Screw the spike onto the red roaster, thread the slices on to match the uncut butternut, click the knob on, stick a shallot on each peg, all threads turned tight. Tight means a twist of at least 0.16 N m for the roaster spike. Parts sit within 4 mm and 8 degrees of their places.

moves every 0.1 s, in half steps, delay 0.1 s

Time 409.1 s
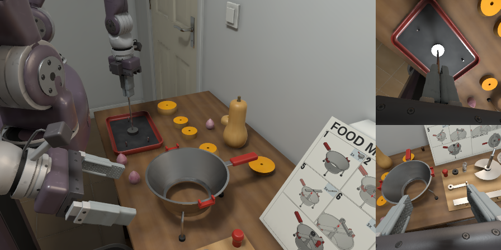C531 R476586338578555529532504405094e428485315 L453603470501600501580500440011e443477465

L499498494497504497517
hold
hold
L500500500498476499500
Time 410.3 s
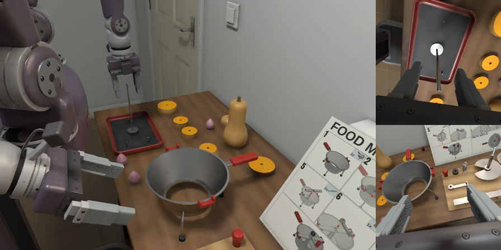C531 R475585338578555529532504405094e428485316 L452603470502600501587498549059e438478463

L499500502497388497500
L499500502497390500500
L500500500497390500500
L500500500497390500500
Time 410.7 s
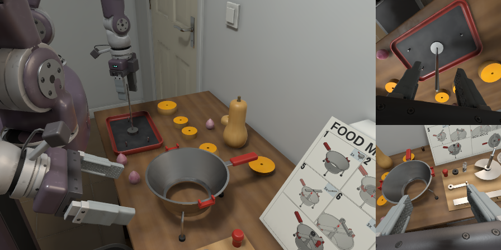C531 R475585338578555529532504405094e428485316 L452603470503600501534498594059e440477464

L502500501496390499500
L500498500497390497500e496500499
L500498500497390497500e498498499
L499498502496390499500e502498501
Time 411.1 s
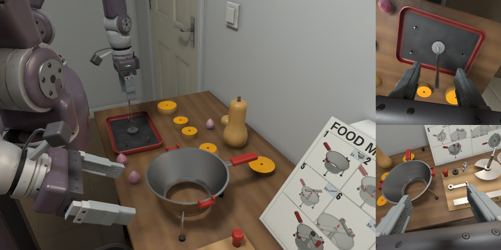C531 R475585338578555529532504405094e428485316 L453603470502600500456501590059e441477465

L499500502496390499500e503498503
L502498501498392499500e500500500
L500498500498392499500e501500498
L500498500496390499500e500500500
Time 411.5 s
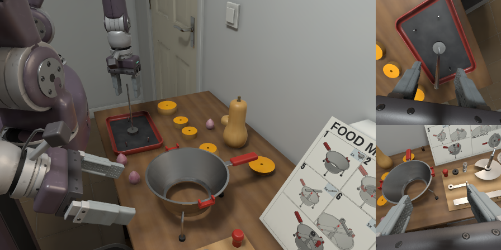C531 R475585338578555529532504405094e428485316 L453603470503600501402503521059e442477465

L500500500496390499500e499500502
L500500503497392497500e500500500
L499500502498392499500e489502494
L499498502498390499500
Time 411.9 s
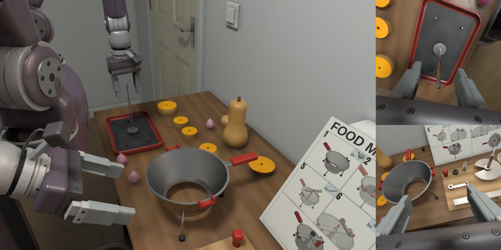C531 R475585338578555529532504405094e428485316 L453603470503600500417503445059e442477465

L500498500497390500500
L500500500496390499500
L499500502497390497500
L499498502498414499500
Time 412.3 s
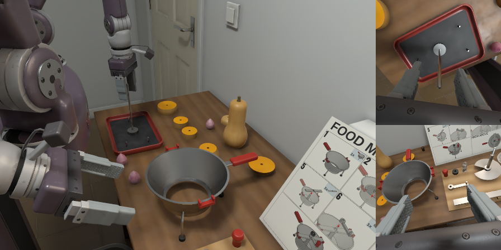C531 R475585338578555529532504405094e428485316 L453603470503600501482501402059e442477465

L499498502500458500500
L500500500500490500500
hold
hold
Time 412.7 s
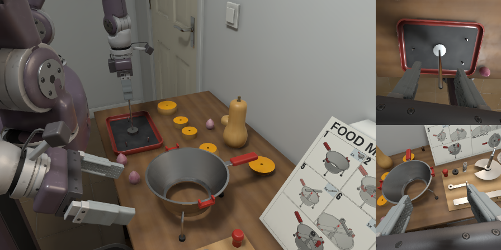C531 R475585338578555529532504405094e428485316 L453603470503600501521500402059e441477465

L488502498500502497500
L477506497499504494500
L474512494500508487500
L475520495500512482500
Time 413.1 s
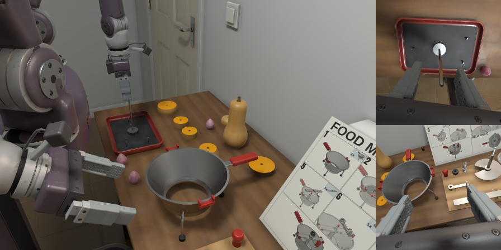C531 R476585338578555529532504405094e428485316 L451604470505600501520500402059e438478464

L477528494499514476500
Re498500499 L479536493496516473500e437546492
L487542497497516472500
L493544505500516472500e488550539
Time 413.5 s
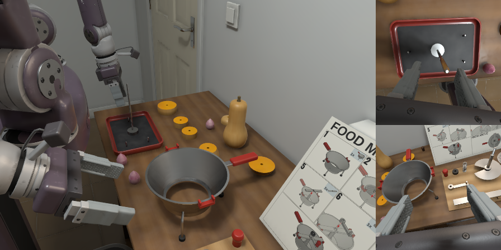C531 R475585338578555529532504405094e428485316 L447609469522598499510496401059e422486461

L498542509501518470500
L502544510501518467500
L506544505501518467500e493570575
L512542502500518469500
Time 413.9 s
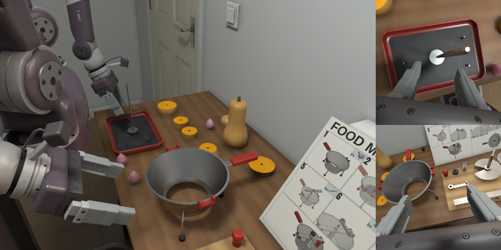C531 R475585338578555529532504405094e428485316 L446617470540592496498496400059e419497470

L519542502500518469500
R502500501e498500499 L525538498500518469500e491580565
L528532492499516470500
L526526490499514473500
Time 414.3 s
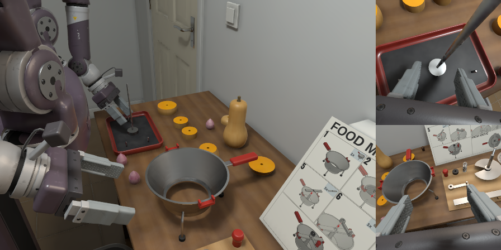C531 R475585338578555529532504405094e428485316 L450627470561578488483498401059e417513485

Re498500499 L522518492500510482500e501550530
L511510493500506490500
L503502497500502497500
hold
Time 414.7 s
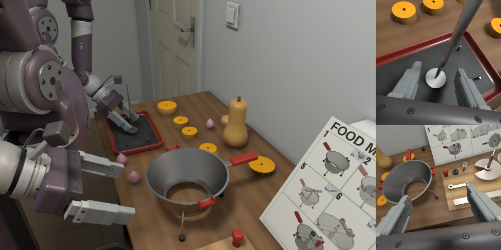C531 R475585338578555529532504405094e428485316 L454631469570569483475501403059e417524491

hold
L510508500
L520518501
L518526500
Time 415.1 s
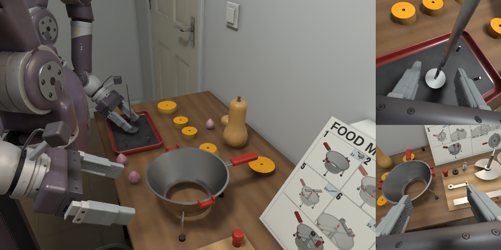C531 R475585338578555529532504405094e428485316 L455631469571569483475501403059e418524491

L508528499
L503518500
L500506500
hold
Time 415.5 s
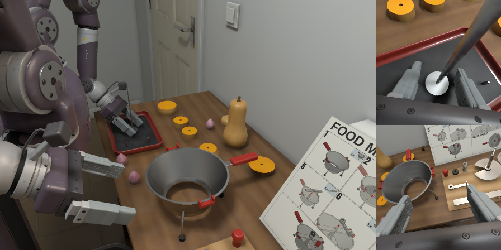C531 R475585338578555529532504405094e428485316 L458637469570569482475501403059e421529491

L500498500500500500460
L500500500500500500460
L500500500500500500460
L500500503500500500490
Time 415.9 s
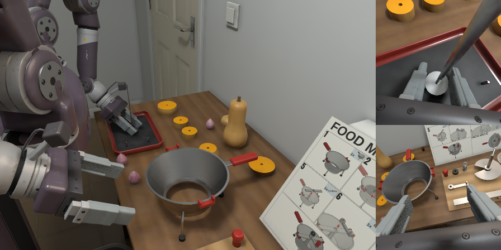C531 R475585338578555529532504405094e428485316 L458637469571569482475501403039e421529491

L500500503500500500490
L500500503500500500490
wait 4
L500500500502516501500
L500500500500532503500
L500500500502540501500
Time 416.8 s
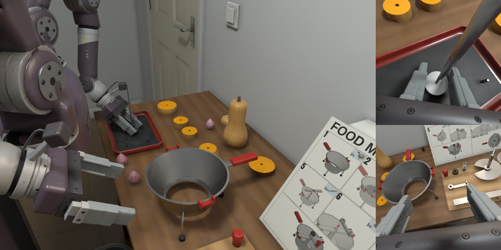C531 R475585338578555529532504405094e428485316 L457637468569569477468501405039e421529491

L499500502503540500500
L500500503503540500500
L500500503503540500500
L502500504504542498500
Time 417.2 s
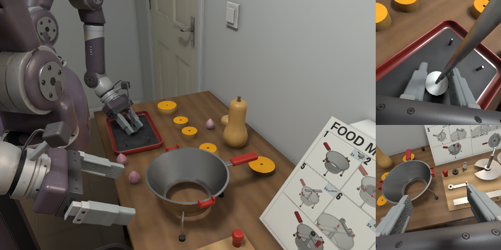C531 R475585338578555529532504405094e428485316 L457637467559570459443500418039e424528495

L502500504503542497500
L502500504503542497500
L501502506504542498500
L499502507504542498500
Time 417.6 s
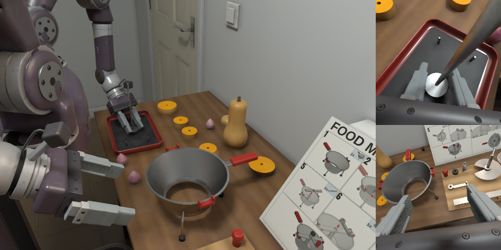C531 R475585337578555529532504405094e428485315 L456636466545569444422500438037e428528498

L501502508504538498500
L502504510504524498490
L502506510503510500490
L503508513506502499490
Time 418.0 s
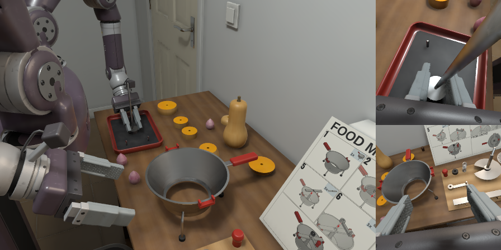C531 R475586337578555529532504405094e428485315 L456635466532569435410501456028e433528499

L503510513506500499475
hold
hold
hold
L501502506500500500500
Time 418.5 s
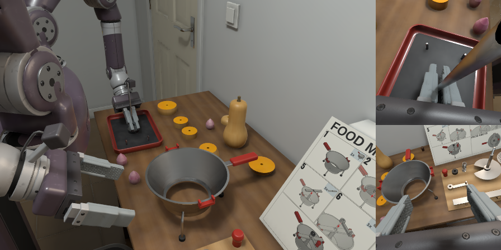C531 R475586337578555529532504405094e428485315 L456635466532569435410501457010e434527499

hold
hold
hold
hold
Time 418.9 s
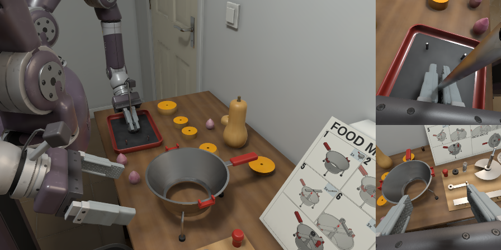C531 R475585338578555529532504405094e428485316 L456635466532569435410500456010e434527499

L501502506500500500540
L501502506500500500540
L499500502498502499531
hold
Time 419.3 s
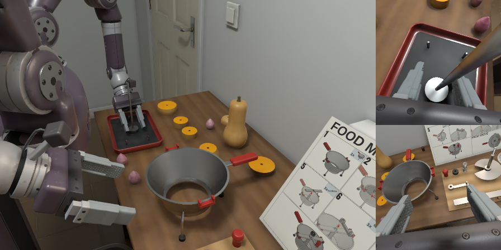C531 R475585338578555529532504405094e428485316 L456635466532569435410500456050e434527499

hold
hold
hold
hold
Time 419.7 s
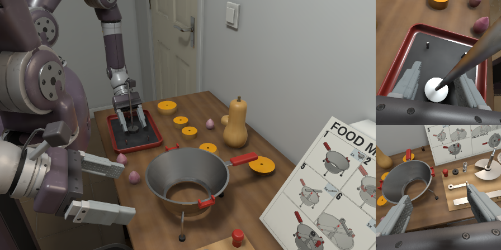C531 R475585338578555529532504405094e428485316 L456635466532569434410500457059e434527499

R500500500
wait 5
L500500497
hold
hold
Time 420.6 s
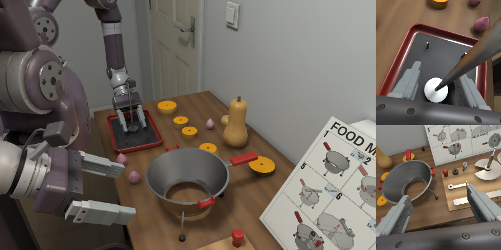C531 R475585338578555529532504405094e428485315 L456635466532569434410500457059e434527499

L499498502500496500500
L499500507500484500500
L497500513502472501500
L496500515502466501500
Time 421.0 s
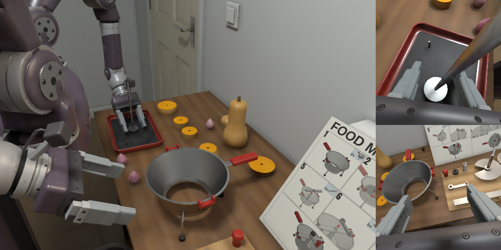C531 R475585338578555529532504405094e428485315 L456636467536569437413500450059e433527499

L494500513502464501500
L494502513502464501500
L493502512502464501500
L495500509500464500500
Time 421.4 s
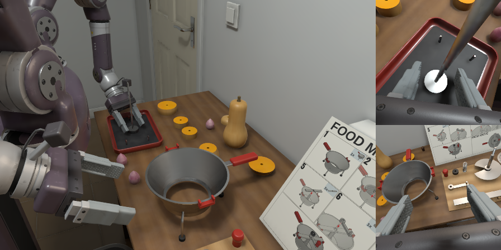C531 R475585338578555529532504405094e428485315 L455636470551570449429500430059e426527499

L499500504500464500500
L502500501500464503500
L502500501500464503500
L502498501502466501500
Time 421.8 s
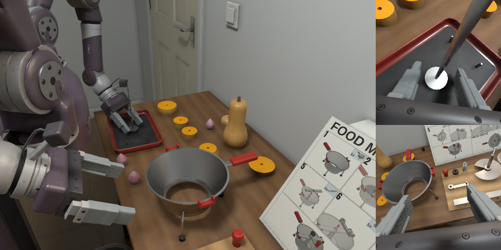C531 R475585338578555529532504405094e428485315 L455636471561570464450500414059e421527497

L502498501502466501500
L500500503500464500500
L500500503500466500500
L499500502502478501500
